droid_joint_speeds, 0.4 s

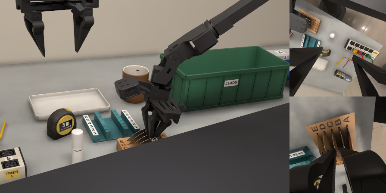R joints 61 40 90 5 40 -21, 296 -24 55, 4 18 -98, -98 20 0, 8. L joints 46 9 90 0 81 48, 337 180 290, 0 1 -100, -2 100 1, 66. Camera -380 458 570, 74 -50 -44, -53 -85 7

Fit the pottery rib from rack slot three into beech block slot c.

[0.00, -0.02, 0.00, 0.00, 0.03, 0.00, 0.88, 0.00, 0.00, 0.00, 0.00, 0.00, 0.00, 0.00]
